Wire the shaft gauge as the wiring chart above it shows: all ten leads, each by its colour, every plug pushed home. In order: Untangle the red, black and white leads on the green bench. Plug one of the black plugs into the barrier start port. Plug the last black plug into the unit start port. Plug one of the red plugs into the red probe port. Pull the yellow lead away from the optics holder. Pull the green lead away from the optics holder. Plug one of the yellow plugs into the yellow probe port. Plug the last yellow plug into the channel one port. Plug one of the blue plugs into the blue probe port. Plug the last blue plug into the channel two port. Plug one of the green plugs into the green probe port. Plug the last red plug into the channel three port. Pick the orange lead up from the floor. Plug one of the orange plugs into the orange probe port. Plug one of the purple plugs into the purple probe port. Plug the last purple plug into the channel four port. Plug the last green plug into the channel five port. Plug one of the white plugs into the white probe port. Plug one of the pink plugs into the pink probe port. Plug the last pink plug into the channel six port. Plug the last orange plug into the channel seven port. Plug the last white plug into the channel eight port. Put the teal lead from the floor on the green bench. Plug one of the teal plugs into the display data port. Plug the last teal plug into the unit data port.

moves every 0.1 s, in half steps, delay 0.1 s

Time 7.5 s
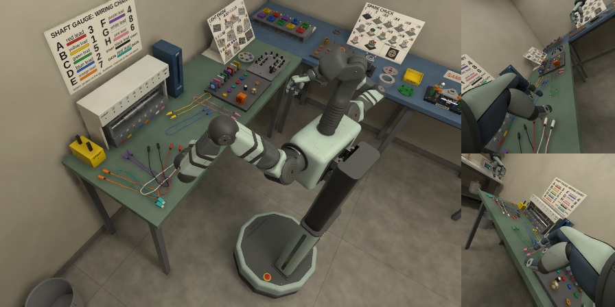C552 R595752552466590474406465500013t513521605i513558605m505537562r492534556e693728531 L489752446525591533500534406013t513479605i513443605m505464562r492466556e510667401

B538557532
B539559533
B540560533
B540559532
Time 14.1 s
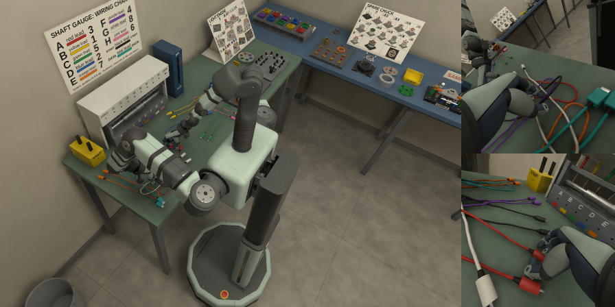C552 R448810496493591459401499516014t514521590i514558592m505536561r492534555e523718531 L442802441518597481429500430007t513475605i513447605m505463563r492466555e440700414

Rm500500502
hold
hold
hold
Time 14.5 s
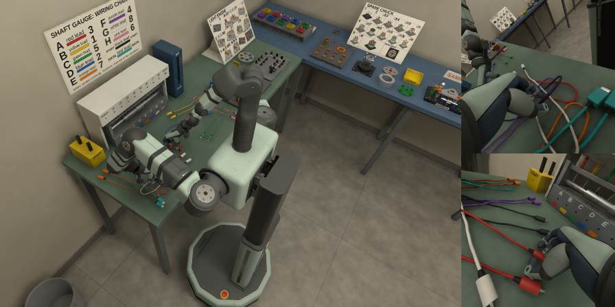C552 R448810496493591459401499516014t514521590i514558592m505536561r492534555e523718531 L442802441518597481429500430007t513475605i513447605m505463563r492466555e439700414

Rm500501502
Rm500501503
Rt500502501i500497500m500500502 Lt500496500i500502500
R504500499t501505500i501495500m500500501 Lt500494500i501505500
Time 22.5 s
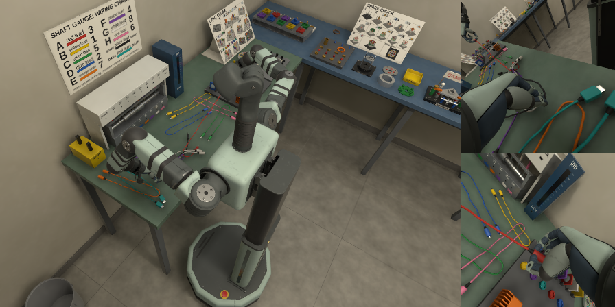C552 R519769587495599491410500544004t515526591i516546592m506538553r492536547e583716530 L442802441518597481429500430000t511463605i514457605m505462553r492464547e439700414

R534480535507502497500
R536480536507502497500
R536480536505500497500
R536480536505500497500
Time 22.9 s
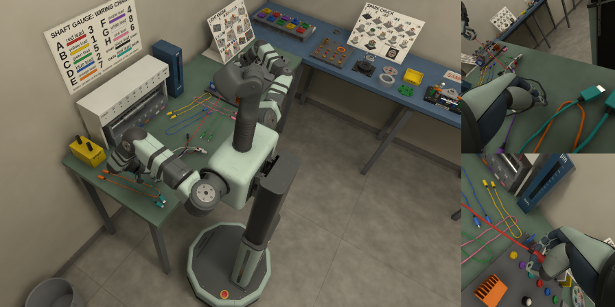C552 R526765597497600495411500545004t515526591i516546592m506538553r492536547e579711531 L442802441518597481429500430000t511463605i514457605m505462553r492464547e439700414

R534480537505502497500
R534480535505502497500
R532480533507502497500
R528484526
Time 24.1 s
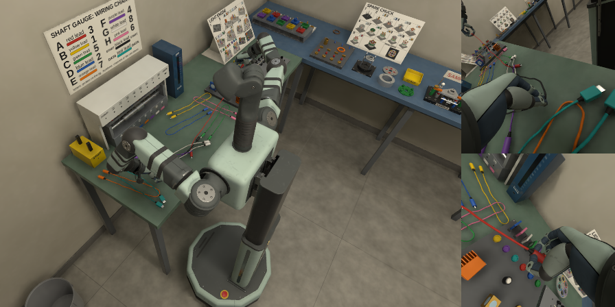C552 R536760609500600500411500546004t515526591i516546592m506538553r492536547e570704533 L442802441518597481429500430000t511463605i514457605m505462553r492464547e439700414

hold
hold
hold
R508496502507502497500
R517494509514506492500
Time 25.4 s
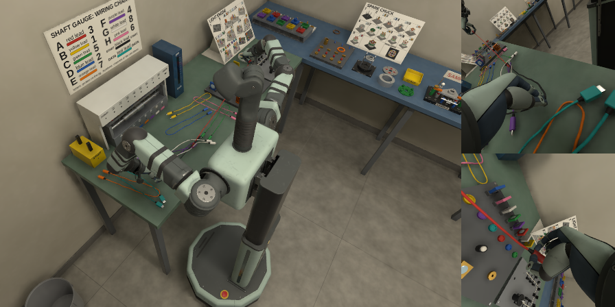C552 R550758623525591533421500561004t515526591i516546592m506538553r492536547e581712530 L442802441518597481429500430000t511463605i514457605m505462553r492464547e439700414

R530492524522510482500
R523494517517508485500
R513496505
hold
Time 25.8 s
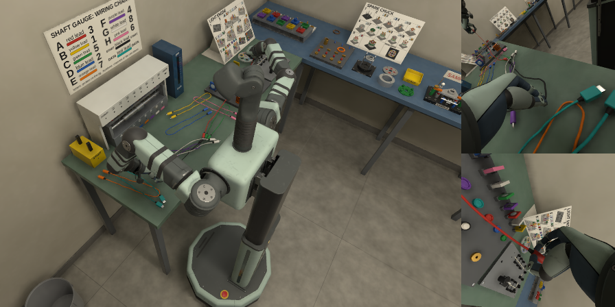C552 R555757628537583542424500565004t515526591i516546592m506538553r492536547e582715530 L442802441518597481429500430000t511463605i514457605m505462553r492464547e439700414

hold
hold
hold
hold
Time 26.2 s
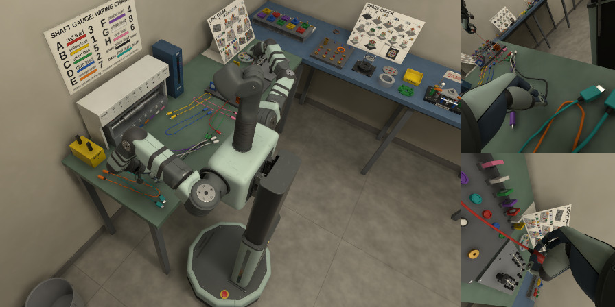C552 R555756629538582543425500566004t515526591i516546592m506538553r492536547e583715530 L442802441518597481429500430000t511463605i514457605m505462553r492464547e439700414

hold
R488494477497508504500
R472490458493516507500
R455482436489524512500
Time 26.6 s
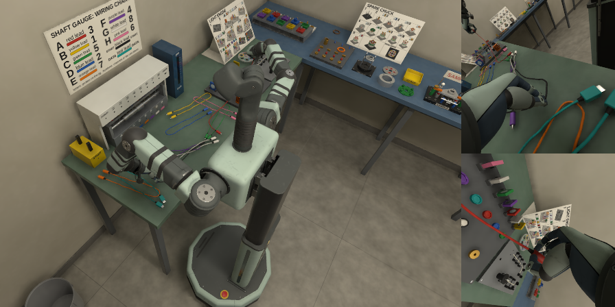C552 R555756627538583542426500567004t515526591i516546592m506538553r492536547e583715530 L442802441518597481429500430000t511463605i514457605m505462553r492464547e439700414

R446478420487528516500t501514493i502486491
R440476413486532520500t501516492i502485490
R438478412486534520500t501517490i503483488
R436478410488534520500e482460509
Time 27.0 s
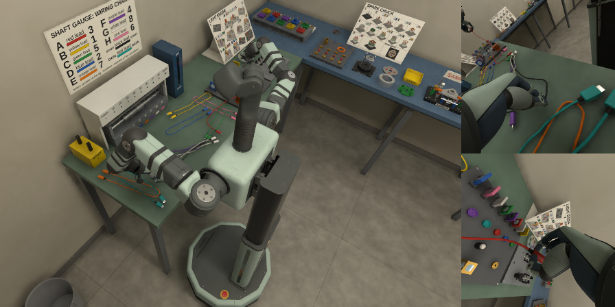C552 R542752610535590525443499582003t515526591i516546593m506538553r492536547e583714530 L442802441518597481429500430000t511463605i514457605m505462553r492464547e439700414

R438478412488532520500e476456508
R442482421490528520500e476448506
R450482431492526519500e480432498
R458486435493526517500e481426492
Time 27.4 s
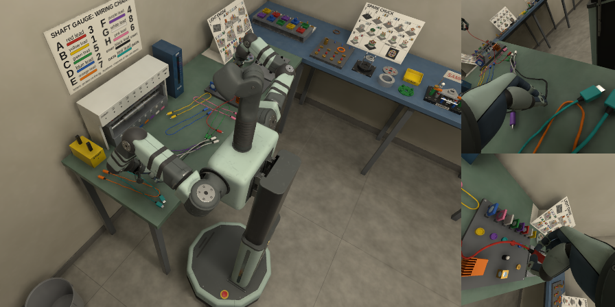C552 R530749593526596512461499592003t514526591i516546593m506538553r492536547e579704530 L442802441518597481429500430000t511463605i514457605m505462553r492464547e439700414

R453492428495530517500e471424492
R444500420494534519500e459424492
R436516418496536520500e441420490
R436526420499538518500e423418485
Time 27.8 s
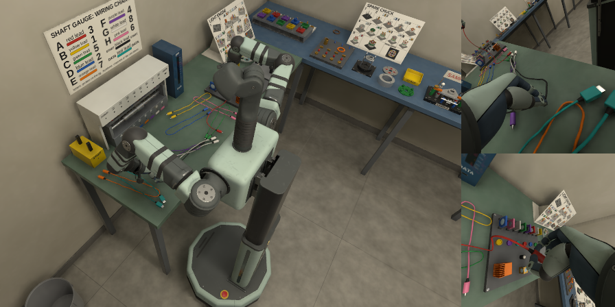C552 R519748578516599503483500598003t514526591i516546593m506538553r492536547e572688528 L442802441518597481429500430000t511463605i514457605m505462553r492464547e439700414

R436532420499538516500e406420482
R438534421499538516500e393428475
R438534421500538518500e382436467
R438534421502538519500e374450459
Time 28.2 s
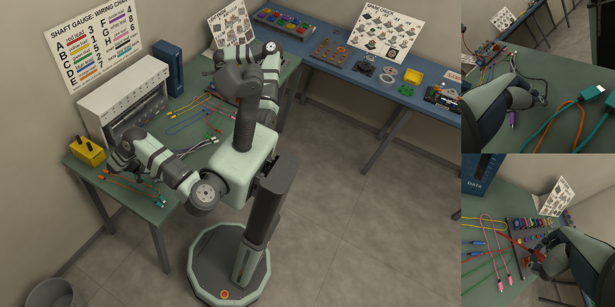C552 R506756562505600500509500600003t514526591i516546593m506538553r492536547e551673523 L442802441518597481429500430000t511463605i514457605m505462553r492464547e439700414

R438532421503540517500e374470459
R436534420503540515500e376488457
R436534418505538515500e381502454
R438534421507536516500
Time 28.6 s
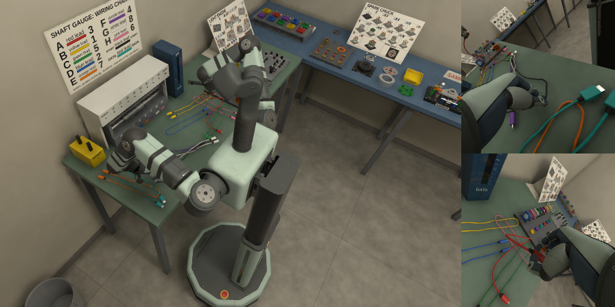C552 R494762548496600502533500594003t514526591i516546593m506538553r492536547e531668515 L442802441518597481429500430000t511463605i514457605m505462553r492464547e439700414

R443538426508536514500
R448544433506534511500e400530450
R460556445504526509500e411540456
R469566459503520507500
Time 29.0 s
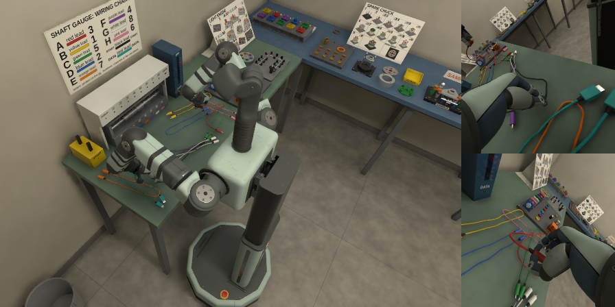C552 R481772532487599510558500581003t514526591i516546593m506538553r492536547e506674503 L442802441518597481429500430000t511463605i514457605m505462553r492464547e439700414

R479576469501516504500
R484578477502514502500
R484580477504512503500
R484578477504512503500
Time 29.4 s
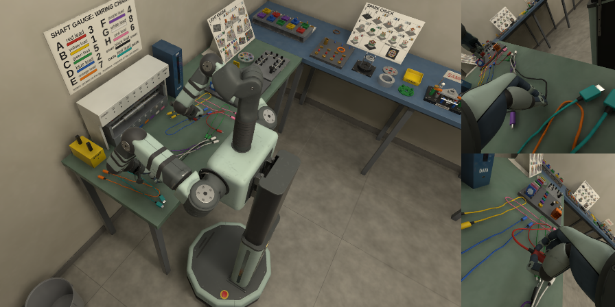C552 R476788526486598512567500574003t514526591i516546593m506538553r492536547e494688501 L442802441518597481429500430000t511463605i514457605m505462553r492464547e439700414

R486574477502510502500
R491566482502508502500
R496554489
R499542494500502500500
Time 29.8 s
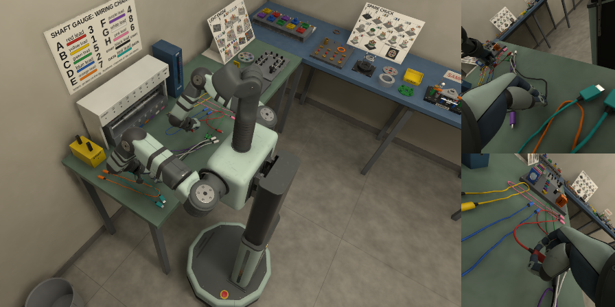C552 R473803522486598515572500569003t514526591i516546593m506538553r492536547e488701498 L441802441518597481429500430000t511463605i514457605m505462553r492464547e440700414

R500528498
R502520498
R502510498500500502500
hold
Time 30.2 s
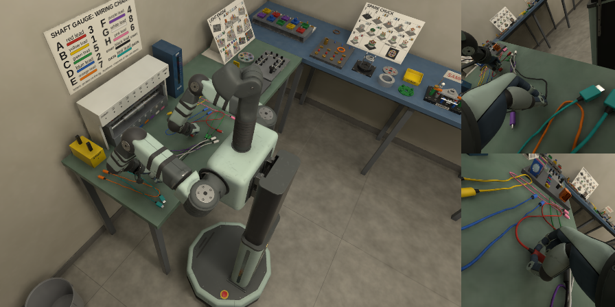C552 R473809521486598515572500569003t514526591i516546593m506538553r492536547e487705497 L442802441518597481429500430000t511463605i514457605m505462553r492464547e440700414

hold
hold
hold
R502498500
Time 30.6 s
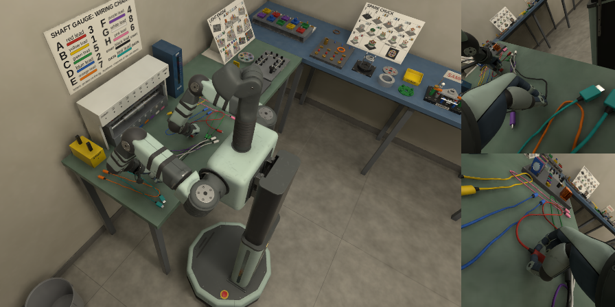C552 R473809521485598515572500569003t514526591i516546593m506538553r492536547e487706498 L442802441518597481429500430000t511463605i514457605m505462553r492464547e439700414

R503498505
hold
hold
hold
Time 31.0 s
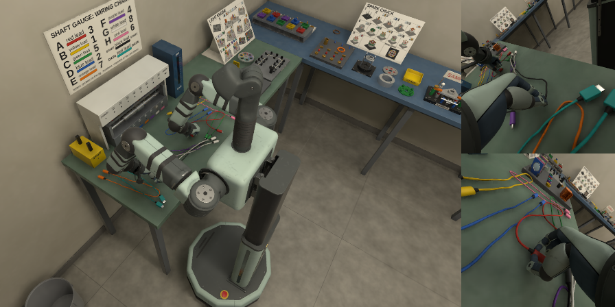C552 R473809522485598515572500569003t514526591i516546593m506538553r492536547e487705498 L441802441518597481429500430000t511463605i514457605m505462553r492464547e439700414

Rt501514493i503486490
Rt500505498i501494497
Rt500499500i500500501
Ri500501500
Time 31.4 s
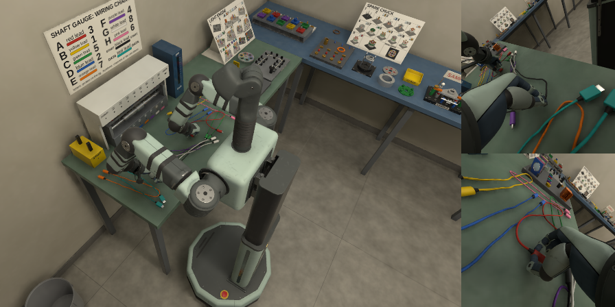C552 R473809522485598515572500569004t514526591i515547593m506538553r492536547e487705498 L441802441518597481429500430000t511463605i514457605m505462553r492464547e439700414

Rt500499499
Ri500501499
Rt500497500i500502499
Rt500493501i499508499m500499502r500499502
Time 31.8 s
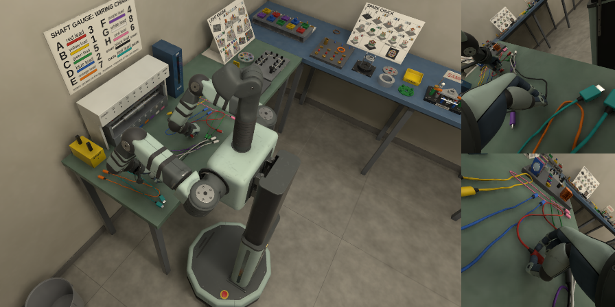C552 R473809522485598515572500569007t514524590i515549593m506538553r492536547e487705498 L442802441518597481429500430000t511463605i514457605m505462553r492464547e439700414

Rt500493500i499510499m500499506r500498505
Rt500496500m500498506r500498505
Rt500500499i500503500m500500506r500499505
Rt500502500m500500504r500500504
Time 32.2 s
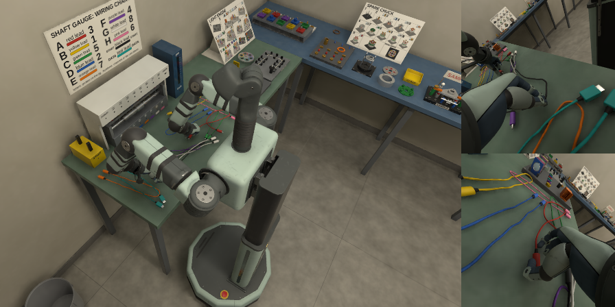C552 R473809522485598515572500569017t514518591i514558592m506536558r492534552e487705498 L442802441518597481429500430000t511463605i514457605m505462553r492464547e439700414

Rt500503500r500500503
Rm500500502
hold
hold
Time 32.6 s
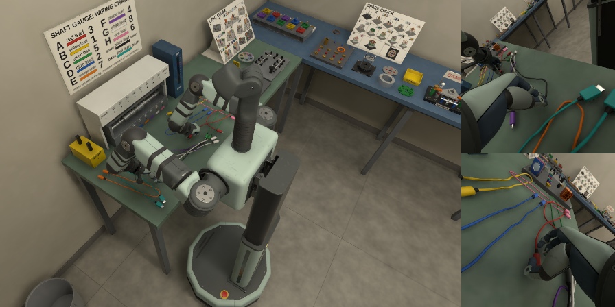C552 R473809522485598515572500569014t514520590i515558592m506536562r492534555e487705498 L442802441518597481429500430000t511463605i514457605m505462553r492464547e439700414

R502488498
R502474498
R502462498502498500500
R505460497502492500500
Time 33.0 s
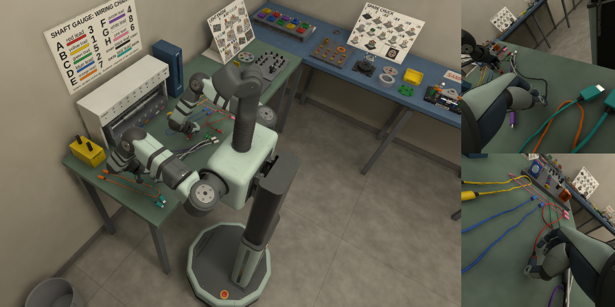C552 R473805522485598515572500569014t514521590i515558592m506536562r492534555e488702498 L441802441518597481429500430000t511463605i514457605m505462553r492464547e439700414

R508466491502482500500
R513476486502472502500
R513486484502464502500
R516490483502462502500
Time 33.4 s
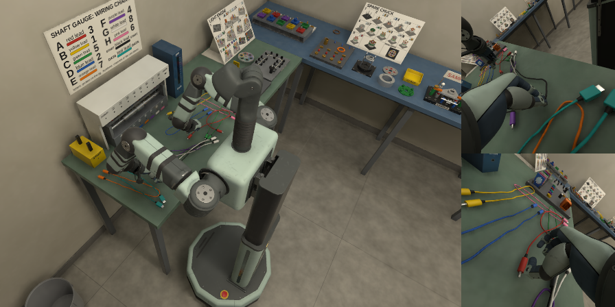C552 R474800520482597514561500579014t514521590i515558592m506536562r492534555e489696498 L442802441518597481429500430000t511463605i514457605m505462553r492464547e439700414

R516492483501460504500
R518492483501460504500
R518492483501460504500
R516492481501460504500
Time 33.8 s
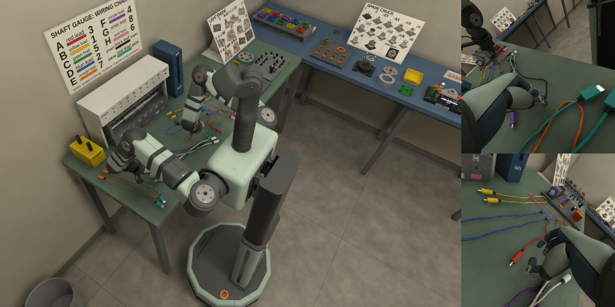C552 R478798516476597508533500594014t514521590i515558592m506536562r492534555e491692497 L442802441518597481429500430000t511463605i514457605m505462553r492464547e439700414

R516492483501458504500
R516492483501460504500e509496514
R516492483499460504500e513498517
R518494483499460504500e514498521
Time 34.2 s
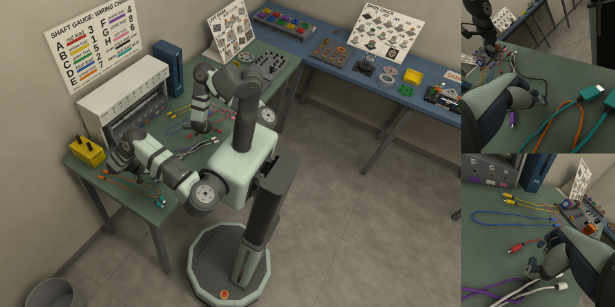C552 R480797513472596502508500600014t514521590i515558592m506536562r492534555e492690498 L442802441518597481429500430000t511463605i514457605m505462553r492464547e439700414

R517492485499460506500
R516492483499460506500
R515492485499460504500
R516494483499460504500
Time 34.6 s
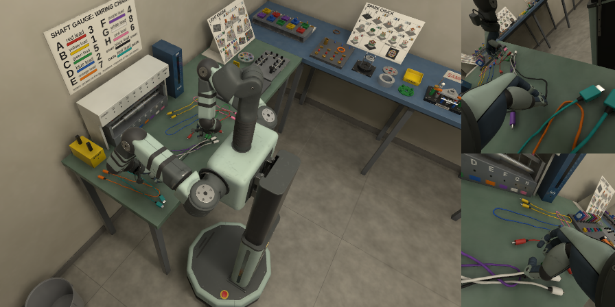C552 R483796510470595493478500598014t514521590i515558592m506536563r492534555e495690503 L442802441518597481429500430000t511463605i514457605m505462553r492464547e439700414

R515494485499466504500e583490577
R513494488499472504500e594490573
R511494488500474502500e619500580
R509494487500474502500e648522588
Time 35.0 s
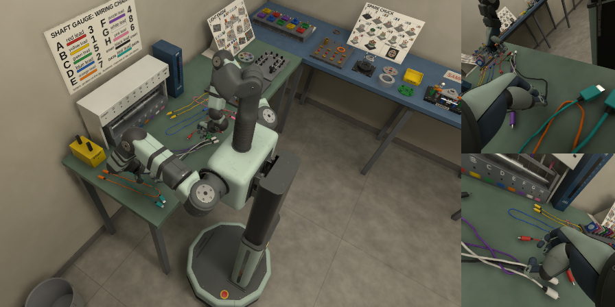C552 R486795507471594485454500589014t514521590i515558592m506536563r492534555e516688521 L442802441518597481429500430000t511463605i514457605m505462553r492464547e439700414

R509494487498472502500e660540578
R509494487498472502500
R511494486497468504500
R512492482497462504500
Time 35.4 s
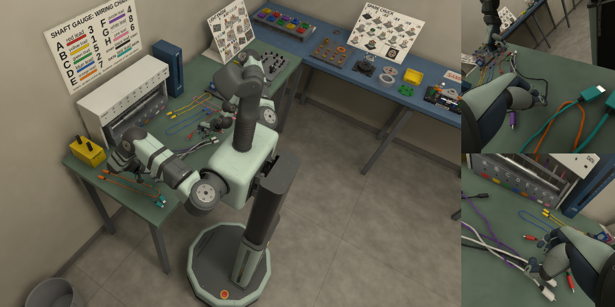C552 R488794505473594478438501578014t514521590i515558592m506536563r492534555e546697534 L442802441518597481429500430000t511463605i514457605m505462553r492464547e439700414

R512498482497462504500
R509506483497466504500
R507516487498474502500
R505522493500484502500
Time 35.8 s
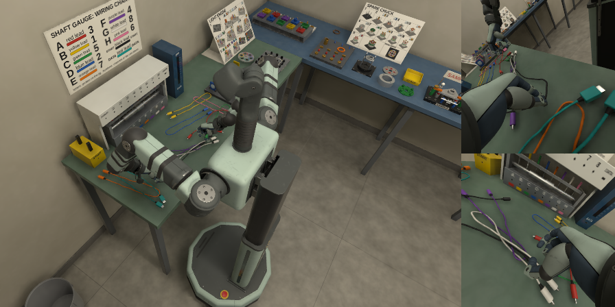C552 R489794502476593471423500563014t514521590i515558592m506536563r492534555e560702535 L442802441518597481429500430000t511463605i514457605m505462553r492464547e439700414

R503520496
R503510496500498500500
hold
hold
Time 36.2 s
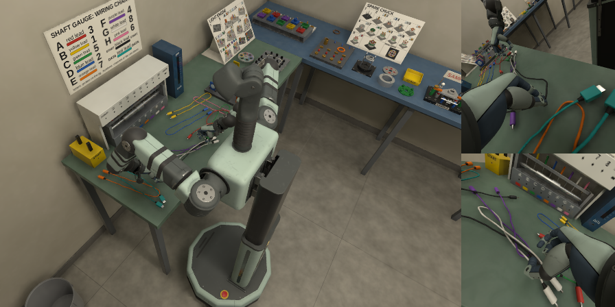C552 R490798501478593470419500559014t514521590i515558592m506536563r492534555e561706535 L442802441518597481429500430000t511463605i514457605m505462553r492464547e439700414

hold
hold
R501498496
hold
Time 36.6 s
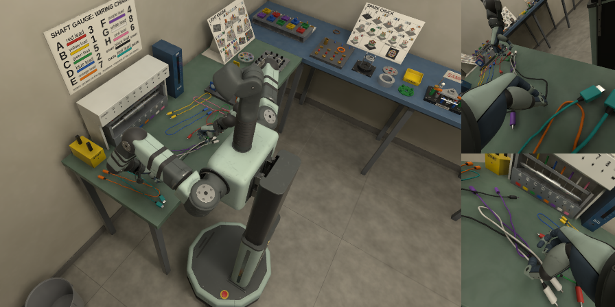C552 R490797501478593470420500559014t514521590i515558592m506536563r492534555e561706535 L442802441518597481429500430000t511463605i514457605m505462553r492464547e439700414

hold
hold
Rt500499502i499502502
Rt501493508i498509509
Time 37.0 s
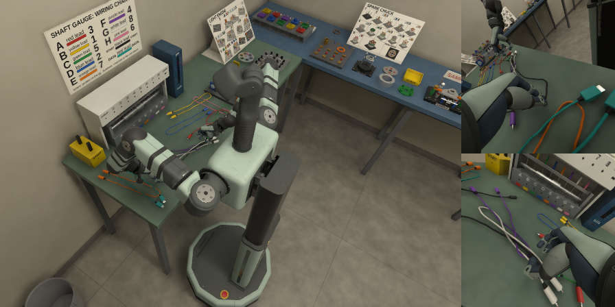C552 R490797501478593470420500559014t514521591i515558592m506536563r492534555e561706535 L442802441518597481429500430000t511463605i514457605m505462553r492464547e439700414

Rt501482513i498521512
Rt500475511i499523509
Rt498477505i500518503
Ri501510499
